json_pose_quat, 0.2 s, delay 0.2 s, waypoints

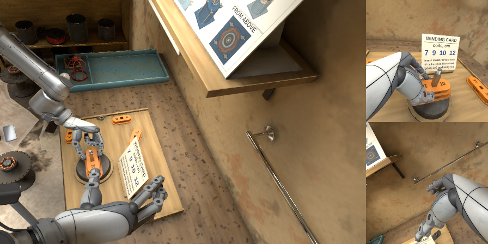R 516 -186 1249, 68 57 -45, 65 -76 2, 104, tips 9 -10 133, 25 112 135, 7 113 135, -11 113 131. L 554 109 889, -22 -65 -73, -95 32 0, 22, tips 14 -25 134, 16 -77 135, 7 -49 68, -11 -47 60. Camera 409 -359 1674, 51 39 -76, 75 -64 18
{"right": {"position": [0.516, -0.186, 1.249], "rotation": [0.174, -0.798, -0.300, -0.493], "gripper": 0.104, "thumb": [0.009, -0.010, 0.133], "index": [0.025, 0.112, 0.135], "middle": [0.007, 0.113, 0.135], "ring": [-0.011, 0.113, 0.131]}, "left": {"position": [0.554, 0.109, 0.889], "rotation": [0.302, 0.543, -0.754, 0.214], "gripper": 0.022, "thumb": [0.014, -0.025, 0.134], "index": [0.016, -0.077, 0.135], "middle": [0.007, -0.049, 0.068], "ring": [-0.011, -0.047, 0.060]}}

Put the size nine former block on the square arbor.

{"right": {"rotation": [0.174, -0.798, -0.300, -0.494]}, "left": {"position": [0.610, 0.129, 0.910], "rotation": [0.301, 0.543, -0.754, 0.214], "gripper": 0.028, "thumb": [0.013, -0.020, 0.134], "index": [0.016, -0.081, 0.135], "middle": [0.007, -0.048, 0.074], "ring": [-0.011, -0.046, 0.066]}}
